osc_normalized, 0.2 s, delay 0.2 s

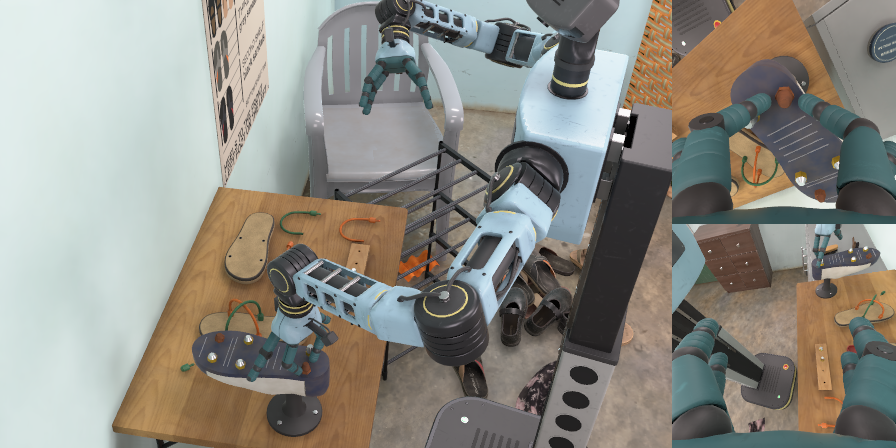R 389 -101 418, -30 80 -51, 95 24 -19, 112, tips 19 -66 131, 19 66 131, -19 66 131, -19 -66 131. L 390 419 190, 0 0 -100, 37 93 0, 23, tips 19 20 131, 19 -19 132, -19 -91 115, -19 95 113. Base. Camera -13 1266 1341, 27 -70 -66, -93 -37 0

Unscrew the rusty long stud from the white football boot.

[0.000, 0.000, 0.000, 0.000, 0.000, 0.000, -1.00, 0.000, 0.000, 0.000, 0.000, 0.000, 0.000, 0.000, 0.000, 0.000, 0.000, 0.000, 0.000, -0.055, -0.017, -0.004, -0.001, 0.000, -0.700, 0.59, 0.000, 0.000, 0.000, 0.000, 0.000, 0.000, 0.000, 0.000, 0.000, 0.000, 0.000, 0.000, 0.000, 0.000, 0.000]
